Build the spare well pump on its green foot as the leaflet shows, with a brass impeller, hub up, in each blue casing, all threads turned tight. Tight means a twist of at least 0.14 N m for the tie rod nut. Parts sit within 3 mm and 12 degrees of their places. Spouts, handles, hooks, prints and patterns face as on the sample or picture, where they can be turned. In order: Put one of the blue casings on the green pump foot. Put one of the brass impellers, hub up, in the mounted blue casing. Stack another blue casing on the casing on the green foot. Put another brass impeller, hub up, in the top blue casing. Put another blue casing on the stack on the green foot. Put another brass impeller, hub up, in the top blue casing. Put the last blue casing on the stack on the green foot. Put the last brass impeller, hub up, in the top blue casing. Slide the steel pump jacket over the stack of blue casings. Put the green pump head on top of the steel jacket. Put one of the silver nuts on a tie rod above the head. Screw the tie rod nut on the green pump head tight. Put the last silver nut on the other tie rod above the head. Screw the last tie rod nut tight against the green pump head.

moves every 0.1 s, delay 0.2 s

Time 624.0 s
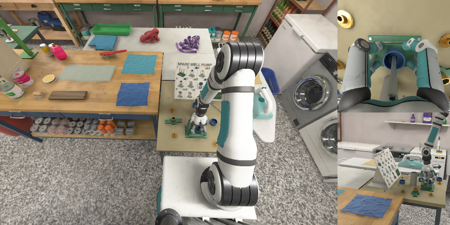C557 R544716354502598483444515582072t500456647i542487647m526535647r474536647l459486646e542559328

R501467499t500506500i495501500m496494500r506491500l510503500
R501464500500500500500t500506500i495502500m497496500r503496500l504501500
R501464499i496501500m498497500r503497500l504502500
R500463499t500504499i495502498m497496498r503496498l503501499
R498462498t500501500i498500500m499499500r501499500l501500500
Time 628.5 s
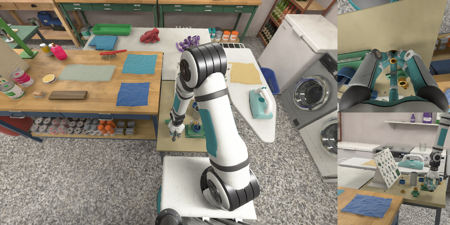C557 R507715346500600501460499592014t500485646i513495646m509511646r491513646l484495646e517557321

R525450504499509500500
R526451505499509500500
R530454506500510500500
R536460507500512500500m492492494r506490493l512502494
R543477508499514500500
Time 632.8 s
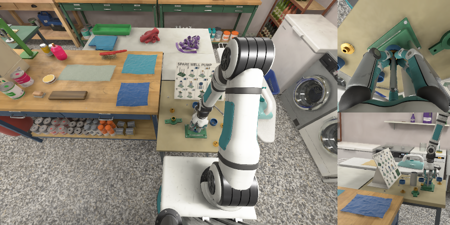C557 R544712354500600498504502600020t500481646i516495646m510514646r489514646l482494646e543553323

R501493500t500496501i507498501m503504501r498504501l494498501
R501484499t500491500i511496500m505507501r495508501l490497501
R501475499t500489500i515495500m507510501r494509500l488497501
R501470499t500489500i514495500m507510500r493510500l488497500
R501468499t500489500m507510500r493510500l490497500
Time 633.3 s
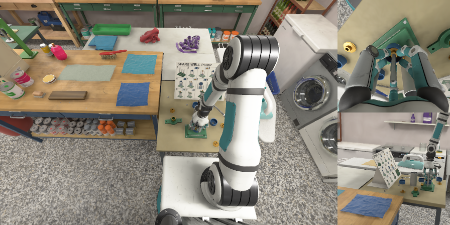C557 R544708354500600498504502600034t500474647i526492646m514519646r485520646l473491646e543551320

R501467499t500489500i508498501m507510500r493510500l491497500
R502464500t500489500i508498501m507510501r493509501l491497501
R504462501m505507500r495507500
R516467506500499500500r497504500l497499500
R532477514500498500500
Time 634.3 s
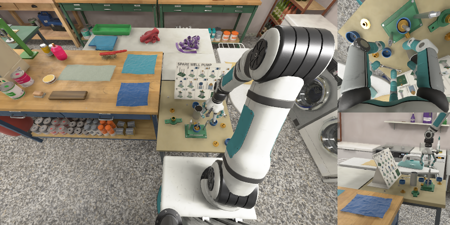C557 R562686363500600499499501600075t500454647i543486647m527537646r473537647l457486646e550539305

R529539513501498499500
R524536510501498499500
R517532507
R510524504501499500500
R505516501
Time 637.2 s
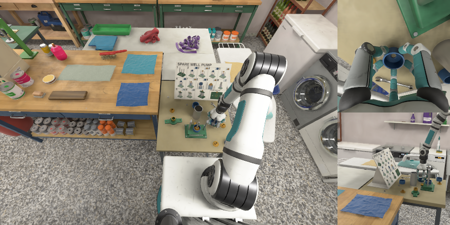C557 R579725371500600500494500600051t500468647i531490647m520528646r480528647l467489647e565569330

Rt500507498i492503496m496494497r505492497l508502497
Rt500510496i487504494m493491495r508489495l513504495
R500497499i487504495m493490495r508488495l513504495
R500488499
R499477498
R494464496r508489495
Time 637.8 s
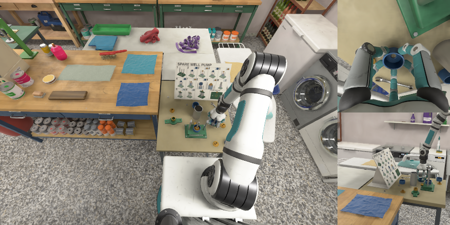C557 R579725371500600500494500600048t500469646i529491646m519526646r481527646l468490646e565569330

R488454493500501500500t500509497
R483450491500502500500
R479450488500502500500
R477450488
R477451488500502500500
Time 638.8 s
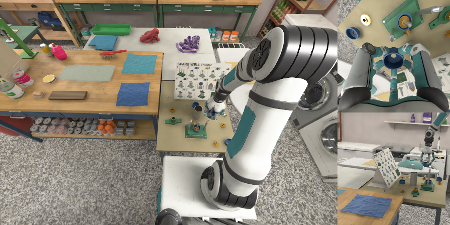C557 R560681362500600501499499600048t500469646i529491646m519526646r481527646l468490646e549537301

R476517487500502501500
R486518492
R494514495
R498507497
R500502498i488505495m493492496l512505495
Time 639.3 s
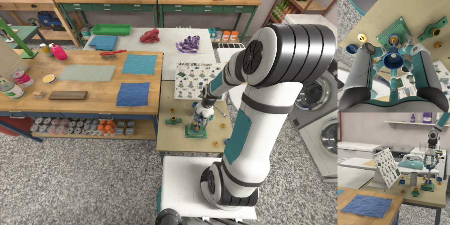C557 R545684355500600500503500600048t500469646i529491646m519526646r481527646l468490646e543536300

hold
hold
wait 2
R502499499
hold
hold
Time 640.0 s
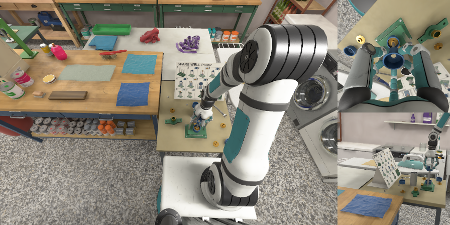C557 R544686355500600500503500600048t500469646i529491646m518526646r481527646l468491646e543537301

hold
R501504499500500499500
R501508498499500498500
R500510498
R500511499
R501515499
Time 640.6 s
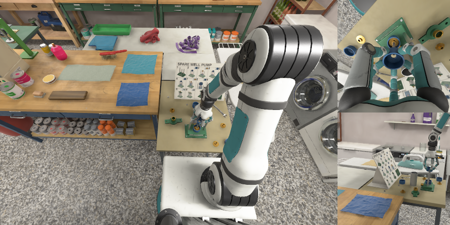C557 R544688354501600500503500600048t500469646i529491646m518526646r481527646l468491646e542538303

R501518499
R501522499
R501524499
R501524498
R501522498
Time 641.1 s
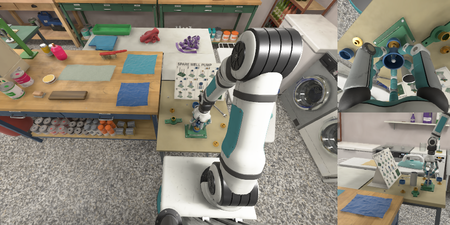C557 R544696355501600499503501600048t500469646i529491646m518526646r481527646l468491646e542543311

R501518499
R501512499
R500506499
hold
hold
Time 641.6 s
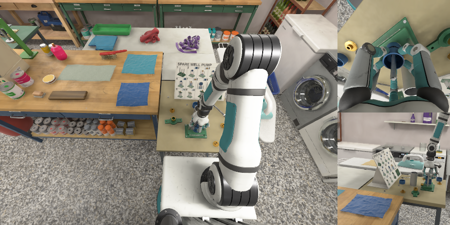C557 R544708354501600499503501600048t500469646i529491646m518526646r481527646l468491646e543550319

hold
Rt500505498i494502498m497496498r505494497l506502498
Rt500501500i499500500m500499500r500499500l501500500
Rt500499500i501500500m500501500r499500500l499500500
Rr499500500
Rt500499500i501500500m500501500r500501500l499500500
Rt500499500m501501500r500501500
Rt500494500i505498500m503504500r497504500l495498500
Rt500491500i509497500m505507500r495506500l492497500
Rt500490500i511496500m506508500r494507500l491496500
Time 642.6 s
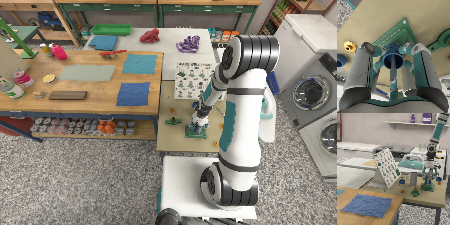C557 R544709354501600499503501600053t500467647i531490647m520528646r480530647l466490647e542550320

Rm504505500r496504500l495498500
hold
R501498499t500503500i497501500m499499501r502498500l502500500
R501490499t500507500i493502500m497495501r504495500l506502500
R501481499t500510500i490503500m495493500r506492500l509503500
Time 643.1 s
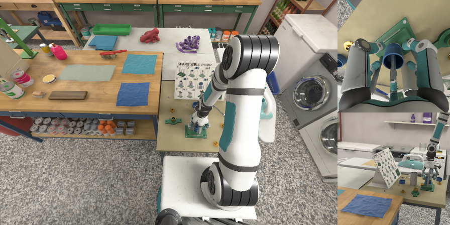C557 R544709354501600499503501600072t500456647i542486647m526536646r474536647l458486647e542550320

R501473498t500511500i489503500m494491500r506491500l510503500
R501469498t500506500i495502500l510503500
R502466499t500505500i495502500m497495500r503495500l505502500
R503464498t500501499i499501499m499499499r501499499l501500499
R511463492t500505499i493502498m496495498r504495498l505502498
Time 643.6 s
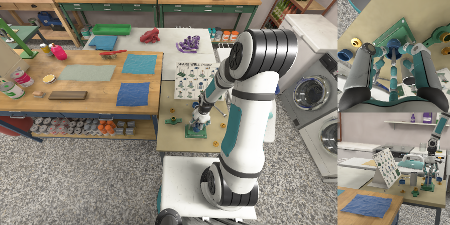C557 R544697354501600500503500600048t500469647i530490647m519526647r481526647l470490647e542543312

R521466485499499501500t500501500i498500500m499499500r501498500l502500500
R532480476498498501500t500501500i499500500m499498500r501498500l501500500
R539496472498497501500t500504498i495502498m496495498r504495498l506502498
R540511471498497501500t500499500i501500500m500499500r500500501l500500501
R538522473498497501500r499501501l499500501
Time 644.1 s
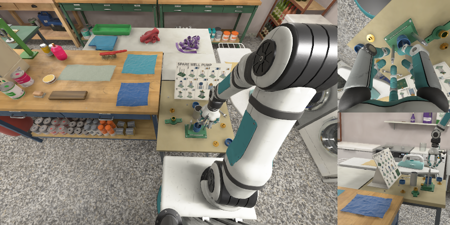C557 R552682349500600498502502600041t500472646i526491646m517524646r483523646l473491646e546533295

R532532476498498501500
R527539479498498501500
R523541483
R520539485499499500500i500500501
R515534488499499500500
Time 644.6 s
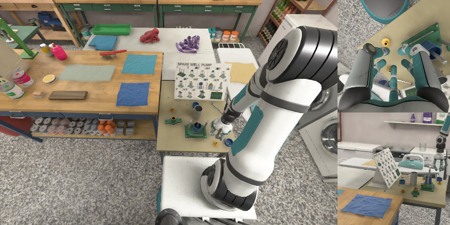C557 R571697334497600495497505600040t500471646i527491646m517522646r483522647l473491646e558538302

R510528492500499500500
R505520495
R502513496
R501507498
hold
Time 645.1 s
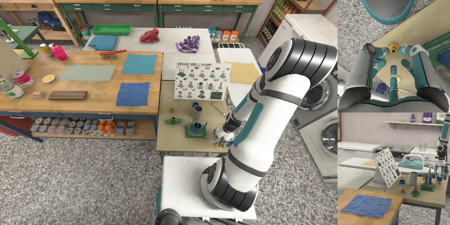C557 R577713330497600494495506600040t500471646i527491647m517522646r483523647l473491646e569550313

R500500500
hold
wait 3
R499499499
hold
hold
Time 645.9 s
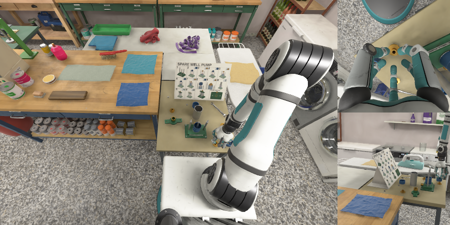C557 R577714330497600494495506600040t500471646i527491647m517522646r483523647l473491646e570552315

hold
R500503499500496501500t500503500i496501500m498498500r502497500l503501500
R500508499500493501500t500504500i495502500m497497500r503496500l504501500
R500512499500491501500t500504500i495502500r503496500l505501500
R500514499501490500500t500504501i494502500m498497501r504496500l505501500
R500516498501490500500t500504501i494502500m498497501r503496500l505502500
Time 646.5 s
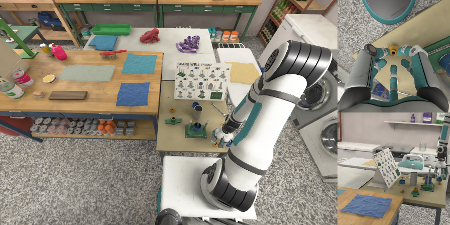C557 R576715330496600494492506599038t500473646i525492647m516522646r484521647l474492647e570554316

R500518498500491500500t500505500i494502500m497496500r503496500l505502500
R500516499500495501500t500506500i494502500m496495500r503495500l505502500
R500512499t500506500i494502500m496495500r503495500l505502500
Rt500506500i494502500m497495500r501499500l505502500
R500501499t500506500i498500499m496495500l505502500
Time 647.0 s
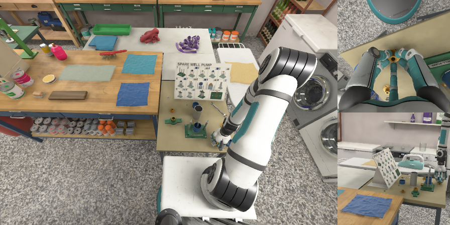C557 R576725330496600494475505597022t500481647i516495647m512516647r489515647l482494647e573561322

Rt500502499i495501498m499498499r502498499l502501499
R500501499500499500500t500505497i491503495m496494496r505492496l507502496
R500501499t500508495i486504493m493490493r508488493l511503493
Rt500510494i484505491m492488492r509488492l513504492
R500498499
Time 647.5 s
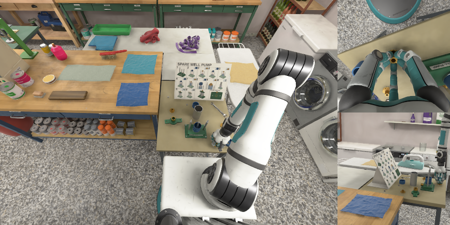C557 R576726330496600494475505597017t500485648i515495648m509513648r490514647l484495648e574563323

R499490500500501500500i485506491
R498480501500502500500m492489492
R494467503500505499500
R489457506500509499500
R486453510501511500500
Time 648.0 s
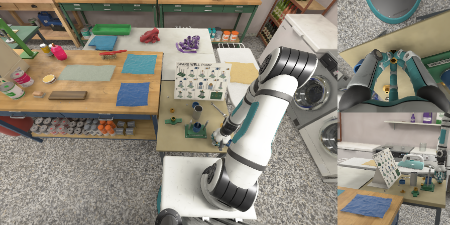C557 R576722330496600494475505597014t500486647i514495648m509513647r490512647l486495647e572559320

R484452511501513500500
R482453512500515500500
R481455514500516500500
R480462515500516500500
R479468515500517500500
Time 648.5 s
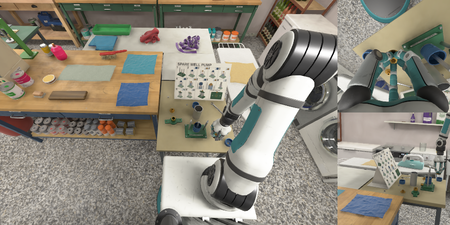C557 R570701335497600496494504600014t500486647i513495648m509513647r490512647l486495647e558540305

R478475515500518500500
R479480515501518500500
R479486516501517500500
R479492516501517501500
R480500515500517501500t500508495i486507491l512505493
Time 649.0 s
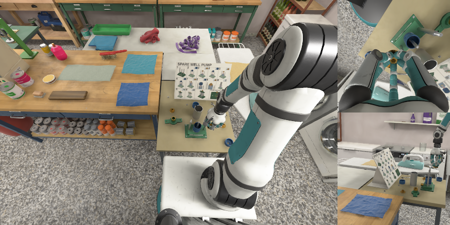C557 R557682344497600497528504596014t500486647i513495648m509513647r490512647l486495647e549533294

R481506514500516500500
R484511512501513500500
R487514509501511501500
R492513505500508501500t500508496r510490492
R496510502500504500500
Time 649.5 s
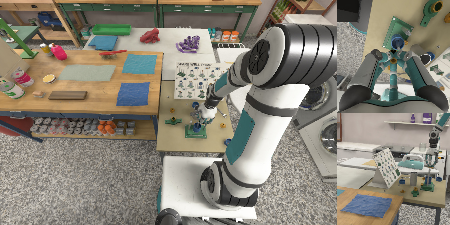C557 R546683352496600499555503584014t500486646i514496648m509513647r490512647l486496647e545535298

R499506501501502500500
R500502500
hold
hold
hold
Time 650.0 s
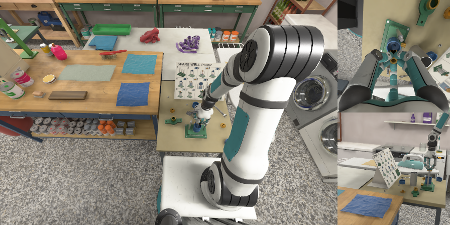C557 R544688355496600499562503579015t500486646i514496648m509513647r491513647l486496647e544538303

hold
R502499499
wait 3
R501503499
R502506499501500501500
R502508499
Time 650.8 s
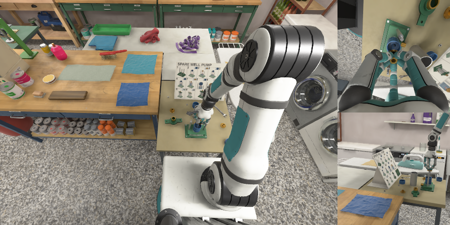C557 R544688355496600499561503579015t500486646i514496648m509513647r491513647l486496647e544538303

R502509499
R501511499
R501514499
R502517499
R502516499
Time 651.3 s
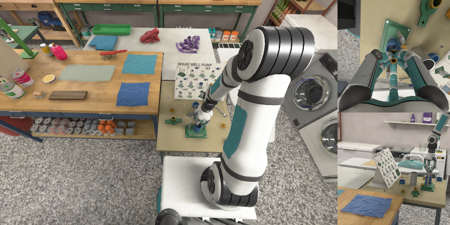C557 R544694355495600500561503579014t500486646i514496647m509513647r491512646l486495646e545540307

R502515499
R502515499
R502513499
R502510499
R502505499
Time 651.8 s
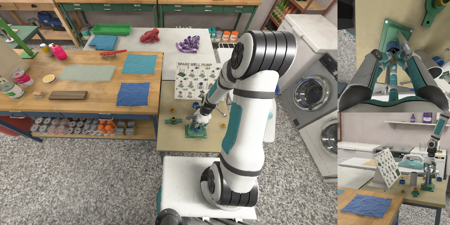C557 R544703355495600500561503579014t500485646i514496647m509513647r491512646l486495646e545545314

hold
hold
R501499499
Rt500507497i486508492m492488492l511505494
hold
hold
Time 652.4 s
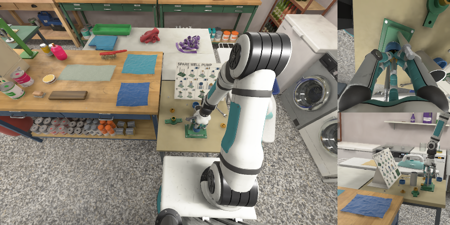C557 R544705355495600500562503579014t500485646i514496647m509513647r491512646l486495646e545547317

R501499499
hold
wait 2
Ri486507492r509490493l510505494
Rt500503498i493503496m496494496r505495497l505502497
R502499499t500499500i500501500m500500501r501500500l500499500
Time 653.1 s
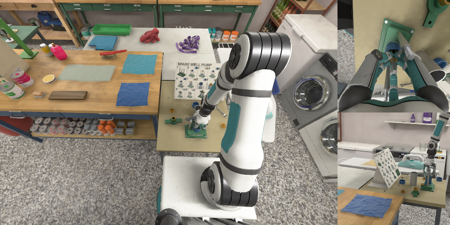C557 R544705355495600500561503579014t500485647i514496648m509513647r491512646l486495647e545547316

Ri501500500m500501500r500501500
Rl499500500
Rt500499500i500500499m500500499r499501499
Ri501500499m501501499r499501499l498500499
Rt500495499i505499499m503504499r497504499l495499499
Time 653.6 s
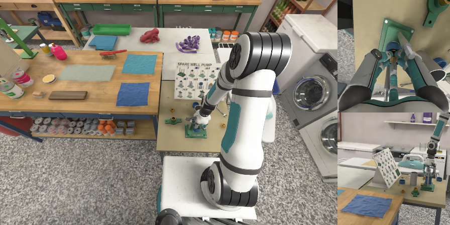C557 R544705355495600500561503579018t500484647i516495648m510514647r490514647l484494647e545547316

Ri506498499r497504500l496499500
Ri504498499m502502500r498502500
R501494499m501501500r499501500
R501485499t500496500i503499500m502503500r498504500l496499500
R501475499t500493500i506498500m504506500r496507500l492498500
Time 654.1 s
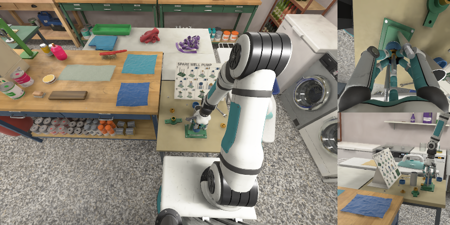C557 R544704354495600500561503579027t500479646i521493647m513517646r487517646l480494646e545547316

R501468499t500490500i509497500m506508500r494509500l490497500
R501463501t500489500i511496500m507509500r493509501l489496500
R501460505t500489500i511496500m507510500r493509500l489496500
R503468518500499500500t500489500i511496500m507510500r493509500l489496500
R505486536500498499500t500490500i510497500m507509500r494509500l489497500
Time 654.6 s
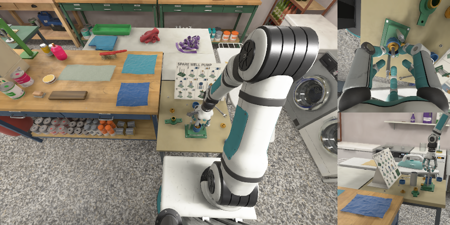C557 R544689355495600501561503579051t500466646i531490646m519526646r480527646l469490646e544539306

R506503548i507498500
R506512553499498499500
R506515552500498499500r499501500
R506516550501498498500
R506516549501498498500
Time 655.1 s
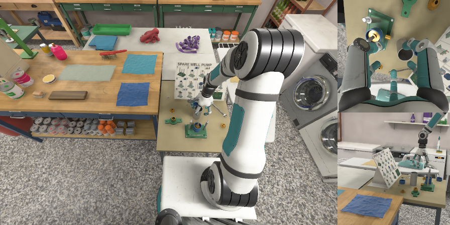C557 R547686377497600499559503581075t500455646i543486647m527537646r474537646l457486646e545543311

R506517550
R505521547501499499500
R505528540501498499500
R504531529
R503531518
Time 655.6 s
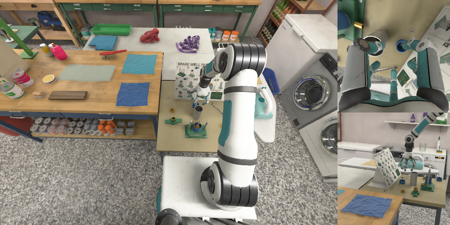C557 R549697403499600499557501582075t500455646i543486647m527537646r474537646l457486646e546561329

R501526508
R501519503
R501510501
R501504499
R500501499
